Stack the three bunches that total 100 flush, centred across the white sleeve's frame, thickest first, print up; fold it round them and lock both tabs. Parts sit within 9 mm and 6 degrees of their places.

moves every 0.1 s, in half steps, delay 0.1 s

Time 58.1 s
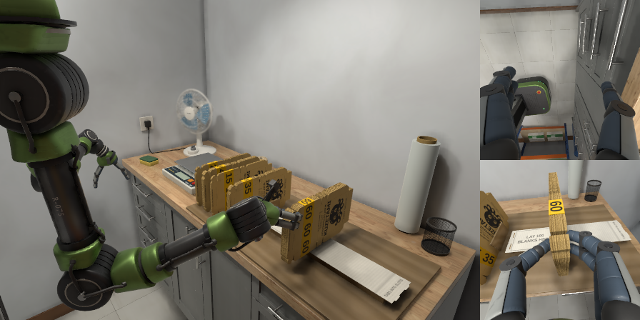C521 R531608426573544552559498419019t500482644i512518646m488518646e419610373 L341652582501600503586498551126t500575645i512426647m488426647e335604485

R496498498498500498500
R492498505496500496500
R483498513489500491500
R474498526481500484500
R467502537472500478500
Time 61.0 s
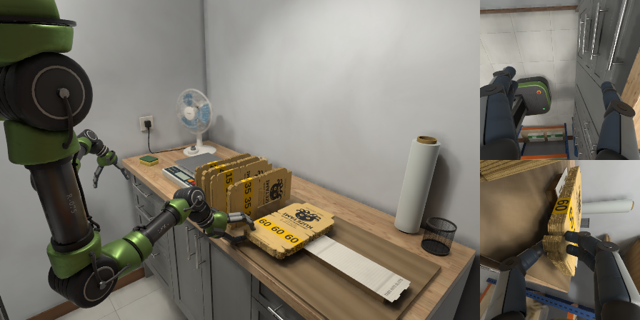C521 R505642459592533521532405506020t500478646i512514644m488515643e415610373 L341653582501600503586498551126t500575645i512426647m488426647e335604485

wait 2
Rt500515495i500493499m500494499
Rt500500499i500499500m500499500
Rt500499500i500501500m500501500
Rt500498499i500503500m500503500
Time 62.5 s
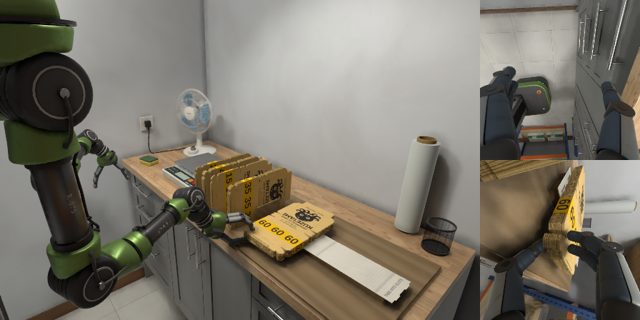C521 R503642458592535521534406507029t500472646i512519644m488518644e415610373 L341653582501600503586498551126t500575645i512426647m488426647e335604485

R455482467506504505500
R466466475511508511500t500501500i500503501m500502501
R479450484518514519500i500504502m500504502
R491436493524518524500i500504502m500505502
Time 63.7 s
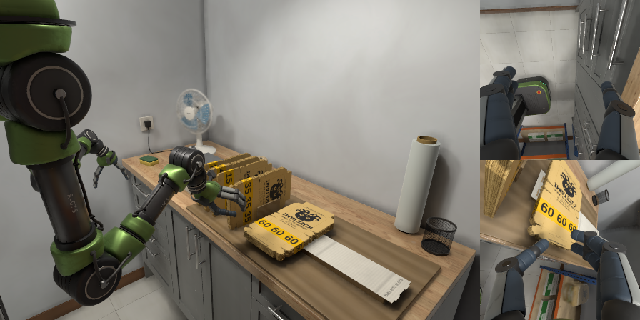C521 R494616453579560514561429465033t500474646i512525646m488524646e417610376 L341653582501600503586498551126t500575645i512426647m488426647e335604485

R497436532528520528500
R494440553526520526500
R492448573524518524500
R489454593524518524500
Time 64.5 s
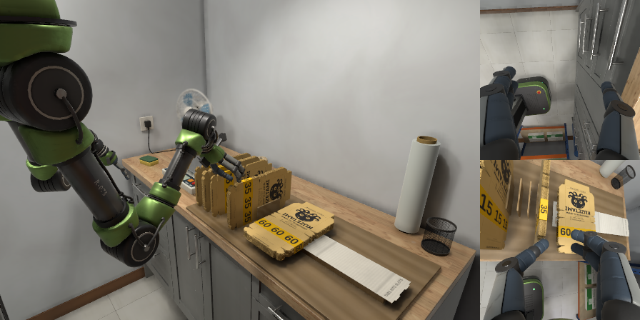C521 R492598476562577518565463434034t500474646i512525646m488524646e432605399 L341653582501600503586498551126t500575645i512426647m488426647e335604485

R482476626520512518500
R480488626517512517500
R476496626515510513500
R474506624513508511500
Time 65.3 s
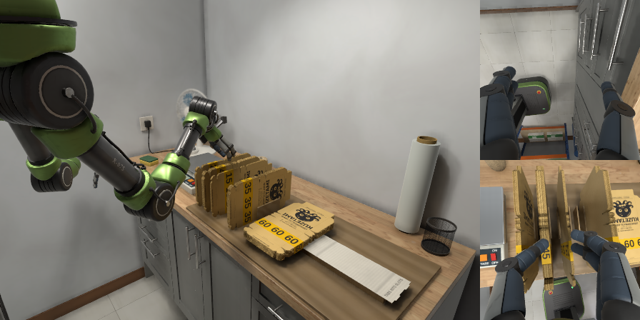C521 R484596520550583524560487421034t500474646i512525646m488524646e437592424 L341653582501600503586498551126t500575645i512426647m488426647e335604485

R477516592
R485512561506502504500
R492506531
hold
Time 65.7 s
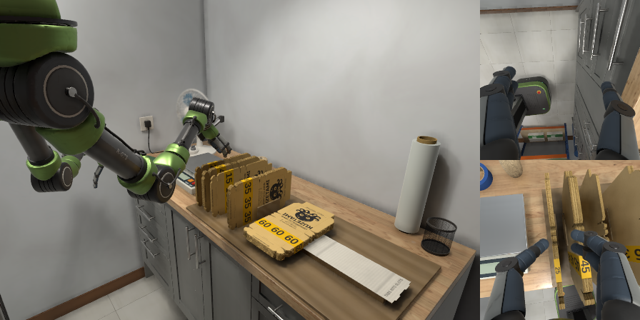C521 R480599537547584526559492419034t500474646i512525646m488524646e437585433 L341653582501600503586498551126t500575645i512426647m488426647e335605485

hold
hold
hold
hold
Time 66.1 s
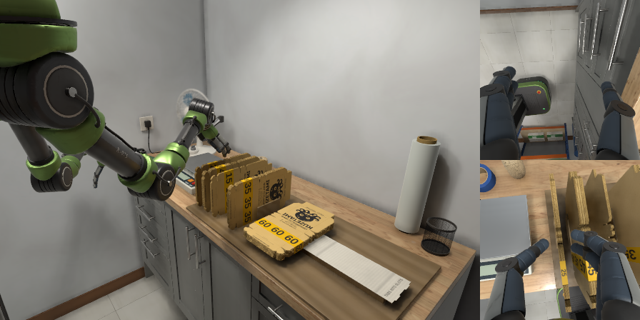C521 R479600539547584527559493419034t500474646i512525646m488524646e436584434 L341653582501600503586498551126t500575645i512426647m488426647e335605485

hold
R502498496
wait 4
R502504498500500498500t500505500i500496500m500496500
R504514500
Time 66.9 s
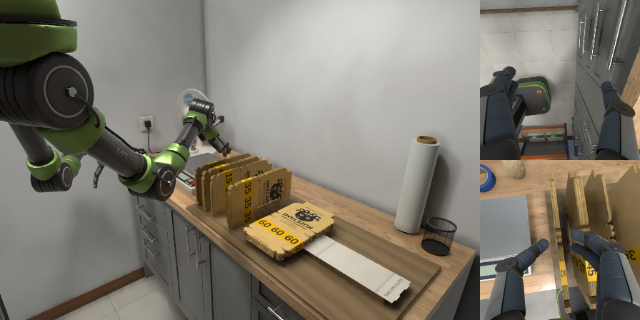C521 R480600539547584527559493419034t500474646i512525646m488524646e437584434 L341653582501600503586498551126t500575645i512426647m488426647e335605485

R508530501500500496500t500506500i500496500m500496500
R512542505t500504500i500496500m500496500
R515548507502500498500t500503499i500498500m500499500
R513546507502500498500t500510496i500492498m500493498
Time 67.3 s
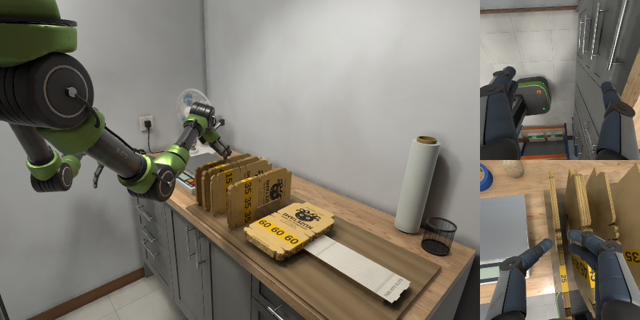C521 R481604540549583527558492419023t500480646i512520646m488520646e436585433 L341653582501600503586498551126t500575645i512426647m488426647e335605485

R510538503t500503499i500498500m500498500
R506528502t500508497i500494498m500494498
R504514500t500498501i500500501m500500501
Rt500496502i500501501m500501501
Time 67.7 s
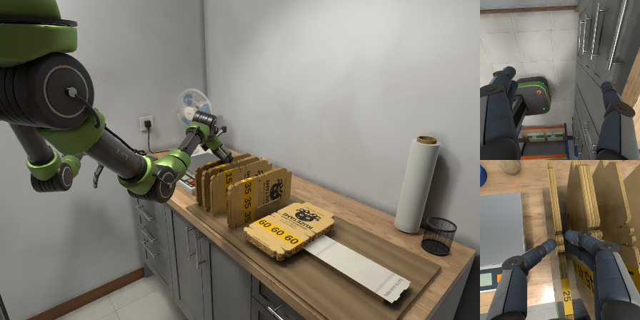C521 R483611541549583527558492419013t500486644i512516646m488516646e437585432 L341653582501600503586498551126t500575645i512426647m488426647e335605485

hold
hold
Rt500503500i500496500m500497500
Rt500505500m500496500
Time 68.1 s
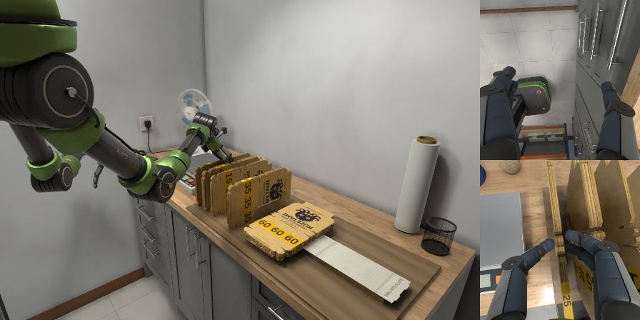C521 R483612541549582528558492419017t500482645i512516646m488516646e437585432 L341653582501600503586498551126t500575645i512426647m488426647e335605485

Ri500495500m500495500
Rt500504500i500495500m500495500
Rt500500501i500495500m500495500
Rt500501500i500499500m500499500
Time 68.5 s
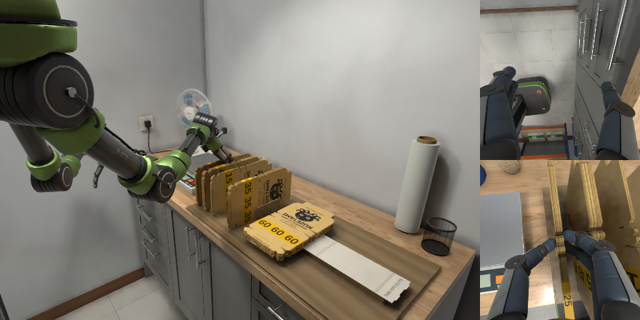C521 R483612541549582528558492419009t500487646i512512647m488512647e437585432 L341653582501600503586498551126t500575645i512426647m488426647e335605485

Rt500510495i500494497m500494497
Rt500520490i500487494m500488494
Rt500525486i500482491m500482491
R500498496i500482491
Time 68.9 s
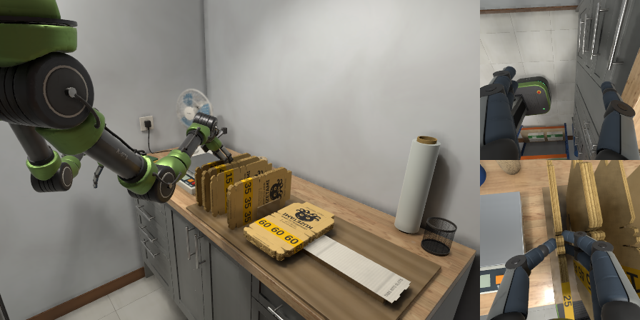C521 R483612542549582528558492419005t500488645i512511646m488511646e437585432 L341653582501600503586498551126t500575645i512426647m488426647e335605485

R500496496i500481491m500482491
R500482496t500522488
R500464496
R500428498
R500398498
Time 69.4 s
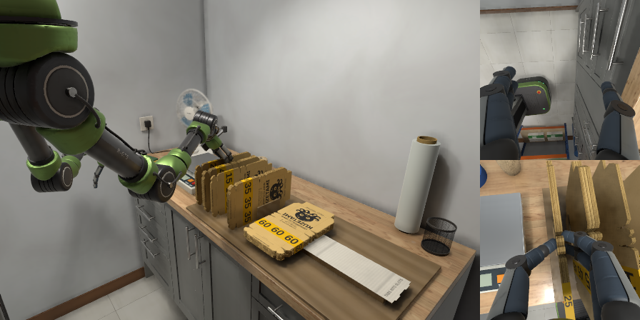C521 R483609541549583527558492419004t500489644i512510646m488510646e437585433 L341653582501600503586498551126t500575645i512426647m488426647e335605485

R498374496
R498362496
R498358494498502498500
R501362492
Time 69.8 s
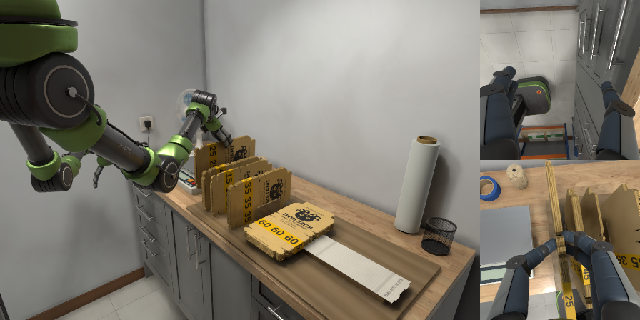C521 R483589542549582528558492419004t500489644i512510646m488510646e438580437 L341653582501600503586498551126t500575645i512426647m488426647e335605485

R509374481
R520392468
R534420445
R548446426
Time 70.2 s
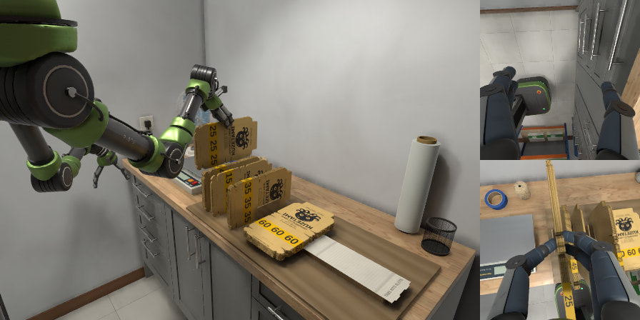C521 R485569539550582527558491419004t500489644i512510646m488510646e441572443 L341653582501600503586498551126t500575645i512426647m488426647e335605485

R563468405
R572484392
R575494386
R577496385
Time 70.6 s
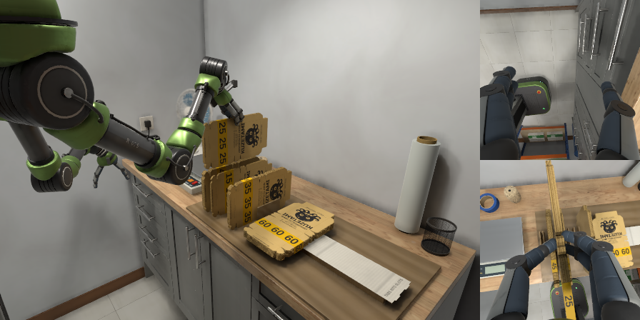C521 R496564523550582527558491419004t500489644i512510646m488510646e448575439 L341653582501600503586498551126t500575645i512426647m488426647e335605485

R577498385
R577496383
R577498383
R577500383
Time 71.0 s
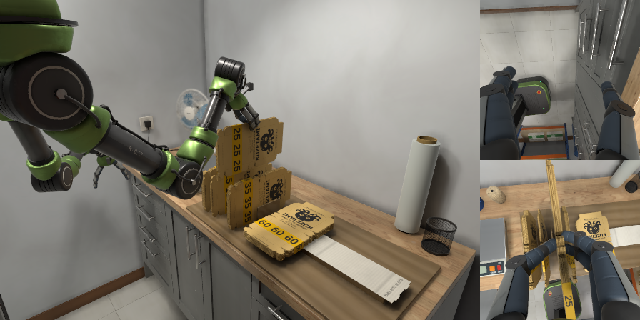C521 R509564504550582527558491419004t500489644i512510646m488510646e455580429 L341653582501600503586498551126t500575645i512426647m488426647e335605485

R575510386498502500500
R573518388
R572534392
R568544394
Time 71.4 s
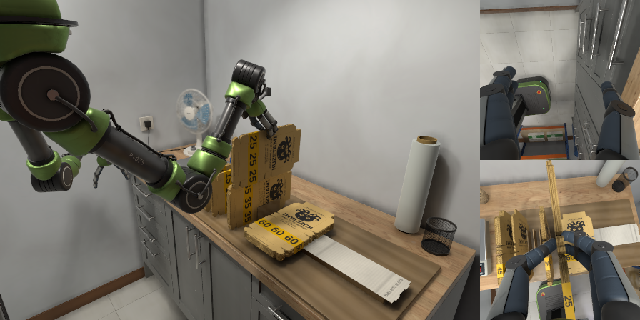C521 R522567486550583526557491419004t500489644i512510646m488510646e462583419 L341653582501600503586498551126t500575645i512426647m488426647e335604485

R566556396
R564562397
R564564399
R564566399
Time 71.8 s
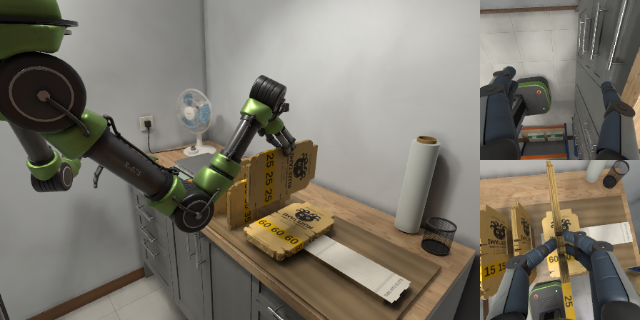C521 R534577469550583526557491419004t500489644i512510646m488510646e464589407 L341653582501600503586498551126t500575645i512426647m488426647e335604485

R564566399
R560564401
R551554414
R539540433
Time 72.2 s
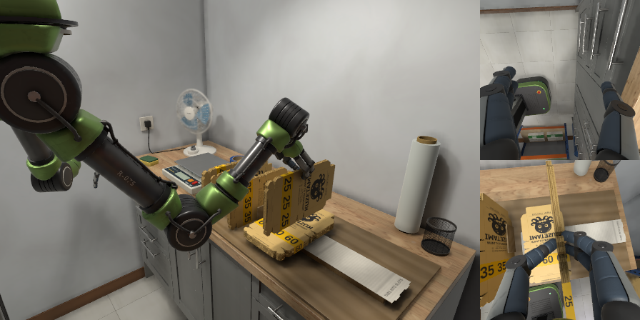C521 R545588452550583526557491419004t500489644i512510646m488510646e464593396 L341652582501600503586498551126t500575645i512426647m488426647e335604485

R523522460t500521489i500481490
hold
R500500494
hold
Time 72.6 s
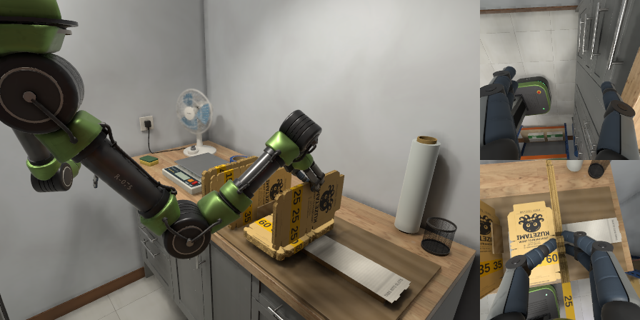C521 R549593446550583526557491419004t500489644i512510646m488510646e465594391 L341652581501600503586498551126t500575645i512426647m488426647e335604485

hold
hold
hold
hold
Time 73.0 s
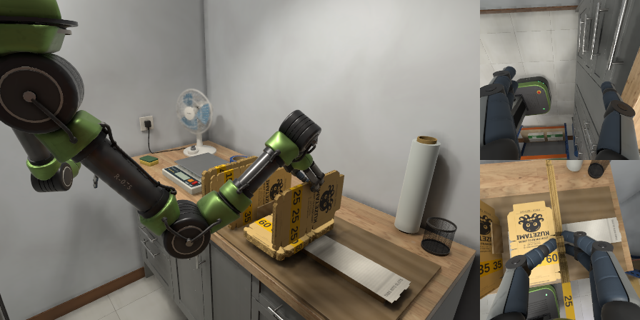C521 R549593445550583526557490419004t500489644i512510646m488510646e464594391 L341652582501600503586498551126t500575645i512426647m488426647e335604485

hold
R496494498
hold
hold
hold
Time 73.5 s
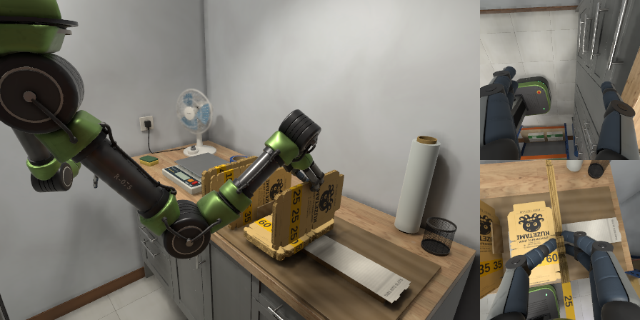C521 R549593446550583526557490419004t500489644i512510646m488510646e464594391 L341652582501600503586498551126t500575645i512426647m488426647e335604485

R498504498
R498512500500498498500
R496524502
R496530504
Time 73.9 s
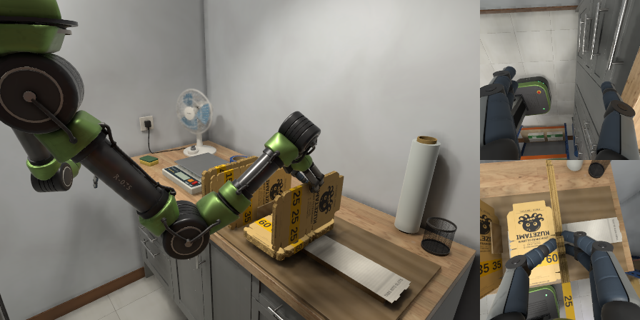C521 R549594446550582526558490419004t500489644i512510646m488510646e464594391 L341652582501600503586498551126t500575645i512426647m488426647e335604485

R496528502
R498522500
hold
R498502498502500500500
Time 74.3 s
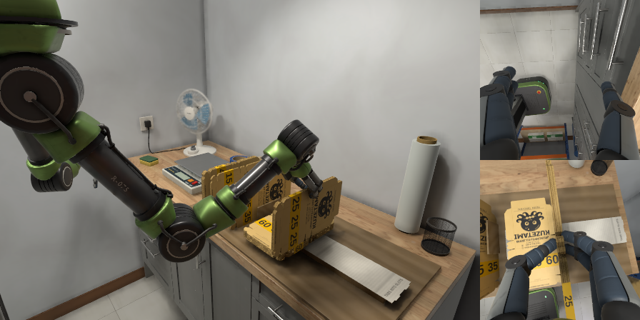C521 R549599447551582526558490419004t500489644i512510646m488510646e462596391 L341652582501600503586498551126t500575645i512426647m488426647e335604485

hold
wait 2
R498500498t500511496i500490496m500490496
Rt500499500i500499500m500499500
Rt500499500i500501500m500501500
